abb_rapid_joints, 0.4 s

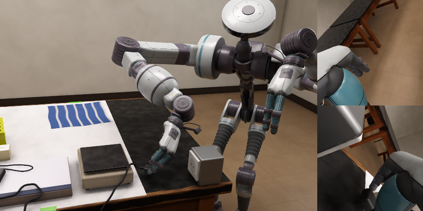R joints -44 144 67 109 35 -71 57, 838 -124 44, 31 -47 -83, 91 41 11, 30, tips 22 23 153, 22 93 155, 9 54 93. L joints 119 53 -53 109 66 -97 47, 763 255 302, 0 0 -100, -100 0 0, 119, tips 22 14 152, 30 -130 154, 6 -130 154. Torso joints 286. Camera 1767 359 693, -83 -42 -36, -47 88 4
T_ROB_R: MoveAbsJ [-44.0,143.9,66.6,109.1,35.4,-71.3,56.8], vmax, fine, tool0;
T_ROB_R: g_MoveTo 30.4;
T_ROB_R: Set_thumb [21.7,22.7,153.0];
T_ROB_R: Set_index [21.8,92.9,154.7];
T_ROB_R: Set_middle [8.5,54.1,92.9];
T_ROB_L: MoveAbsJ [118.8,52.5,-53.4,109.2,66.0,-97.3,46.7], vmax, fine, tool0;
T_ROB_L: g_MoveTo 119.0;
T_ROB_L: Set_thumb [21.5,13.6,151.9];
T_ROB_L: Set_index [29.9,-129.6,153.6];
T_ROB_L: Set_middle [5.8,-130.1,154.5];
Set_torso [285.9];

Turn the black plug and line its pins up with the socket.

T_ROB_R: MoveAbsJ [-44.2,143.7,66.4,109.0,35.0,-71.0,56.9], vmax, fine, tool0;
T_ROB_R: g_MoveTo 20.8;
T_ROB_R: Set_thumb [21.7,28.7,153.0];
T_ROB_R: Set_index [23.0,85.0,154.7];
T_ROB_R: Set_middle [8.7,54.2,93.6];
